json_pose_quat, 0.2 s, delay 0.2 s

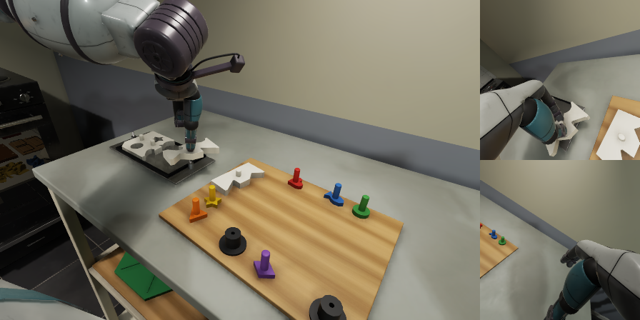R 383 -623 231, 1 1 -100, 94 -34 0, 119, tips 21 -14 152, 30 130 154, 6 130 155. L 644 -23 101, 0 0 -100, -83 -56 0, 0, tips 22 -44 153, 24 -71 155, 9 -55 79. Camera 175 -281 362, 83 24 -51, 29 -96 3
{"right": {"position": [0.383, -0.623, 0.231], "rotation": [0.000, -0.819, -0.573, -0.005], "gripper": 0.119, "thumb": [0.021, -0.014, 0.152], "index": [0.030, 0.130, 0.154], "middle": [0.006, 0.130, 0.155]}, "left": {"position": [0.644, -0.023, 0.101], "rotation": [0.000, 0.883, -0.470, 0.002], "gripper": 0.000, "thumb": [0.022, -0.044, 0.153], "index": [0.024, -0.071, 0.155], "middle": [0.009, -0.055, 0.079]}}

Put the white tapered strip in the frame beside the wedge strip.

{"right": {"rotation": [0.000, -0.820, -0.573, -0.004]}, "left": {"position": [0.690, 0.063, 0.088], "rotation": [-0.005, 0.938, -0.345, -0.001], "thumb": [0.023, -0.053, 0.150], "index": [0.025, -0.062, 0.152]}}
